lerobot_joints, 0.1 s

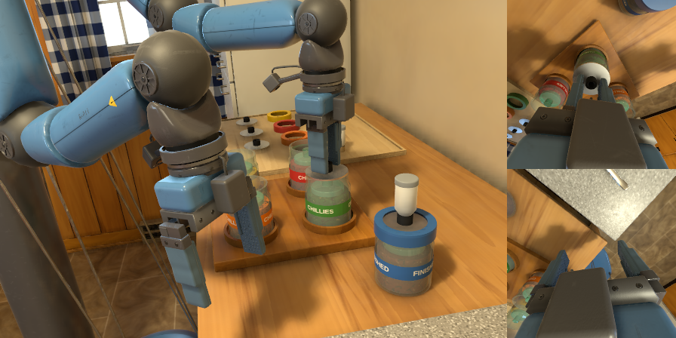R joints 36 -2 116 0 -106 0, 370 -431 125, 11 -8 -99, -60 -80 0, 94. L joints -41 45 47 0 -92 0, 532 -182 135, 0 0 -100, -66 -75 0, 30. Torso joints 829. Base. Camera 416 -826 410, -1 92 -39, 99 -4 -10
{"right_j1.pos": 36.5, "right_j2.pos": -1.9, "right_j3.pos": 116.2, "right_j4.pos": 0.0, "right_j5.pos": -106.2, "right_j6.pos": 0.3, "right_grip.pos": 100, "left_j1.pos": -41.3, "left_j2.pos": 45.4, "left_j3.pos": 46.7, "left_j4.pos": -0.1, "left_j5.pos": -92.2, "left_j6.pos": 0.1, "left_grip.pos": 31, "t1.pos": 828.6, "forward.pos": 0.0, "left.pos": 0.0, "turn_left.pos": 0.0}

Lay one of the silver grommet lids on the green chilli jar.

{"right_j1.pos": 36.5, "right_j2.pos": -1.9, "right_j3.pos": 116.2, "right_j4.pos": 0.0, "right_j5.pos": -106.2, "right_j6.pos": 0.3, "right_grip.pos": 100, "left_j1.pos": -41.3, "left_j2.pos": 45.4, "left_j3.pos": 46.6, "left_j4.pos": -0.1, "left_j5.pos": -92.2, "left_j6.pos": 0.1, "left_grip.pos": 36, "t1.pos": 828.6, "forward.pos": 0.0, "left.pos": 0.1, "turn_left.pos": 0.0}
